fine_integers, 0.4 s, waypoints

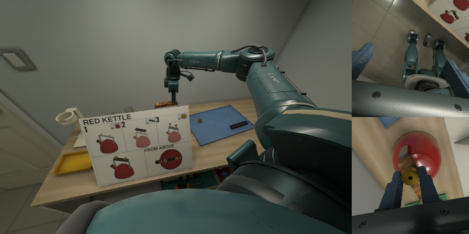R 549 -342 198, 1 0 -100, -82 57 0, 25. L 357 215 499, 0 0 -100, 0 -100 0, 110. Base. Head -34 43. Camera 98 -47 565, 60 -41 -68, -57 -82 0
54937,-34208,19777,-14492,27796,-24,2512,35685,21515,49892,31415,24,18,11000,0,0,0,-6007,7503

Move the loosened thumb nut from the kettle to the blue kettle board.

54923,-34119,19801,-25060,18740,23,1533,35681,21537,49887,31412,24,16,11000,-1,-1,0,-6004,7501
